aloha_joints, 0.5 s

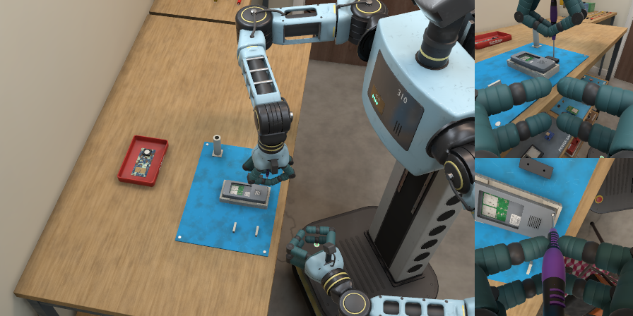R joints 86 23 -88 106 -93 90 92, 397 -11 85, -1 2 -100, -99 15 2, 3, tips 18 -10 107, 19 9 108, -19 5 109, -19 -4 109. L joints -8 63 -18 112 145 -55 -10, 375 142 77, 11 -99 -12, -99 -11 0, 3, tips 19 10 109, 19 -10 109, -19 -10 109, -19 10 109. Torso joints 653. Base. Camera 707 680 1135, -19 -59 -79, -95 31 0
[-0.145, 1.100, -0.311, 1.952, 2.528, -0.956, -0.183, 0.03, 0.019, 0.010, 0.109, 0.019, -0.010, 0.109, -0.019, -0.010, 0.109, -0.019, 0.010, 0.109, 1.505, 0.398, -1.542, 1.850, -1.616, 1.568, 1.604, 0.03, 0.018, -0.010, 0.107, 0.019, 0.009, 0.108, -0.019, 0.005, 0.109, -0.019, -0.004, 0.109, 0.653, 0.000, 0.000, 0.000]

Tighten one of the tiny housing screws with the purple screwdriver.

[-0.144, 1.099, -0.312, 1.951, 2.528, -0.956, -0.183, 0.03, 0.019, 0.010, 0.109, 0.019, -0.010, 0.109, -0.019, -0.010, 0.109, -0.019, 0.010, 0.109, 1.533, 0.433, -1.566, 1.929, -1.580, 1.574, 0.335, 0.00, 0.018, 0.000, 0.100, 0.028, -0.006, 0.094, -0.019, -0.013, 0.092, -0.019, 0.014, 0.092, 0.653, 0.000, 0.000, 0.000]
